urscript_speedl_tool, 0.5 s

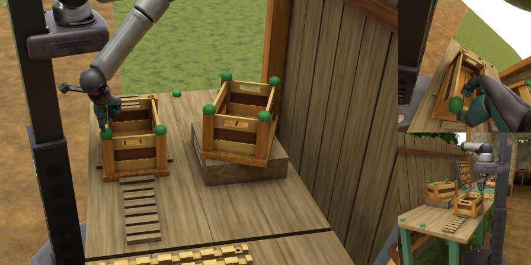R -302 762 1338, 0 100 0, 9 0 100, 36, tips 15 23 124, 24 73 125, 6 73 125, -10 40 65, -21 39 59. Base. Camera 977, 0 51 86, 100 -1 0

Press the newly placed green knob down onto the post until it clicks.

speedl(in_tool([0.000, 0.000, -0.001, -0.01, 0.01, 0.00]), a=5)
rq_move(177)
set_thumb([-0.002, -0.001, 0.004])
set_index([0.000, -0.008, 0.001])
set_middle([0.000, -0.007, 0.003])
set_ring([0.000, -0.001, 0.003])
set_little([-0.001, 0.000, 0.003])
set_base([0.000, 0.000, 0.000])
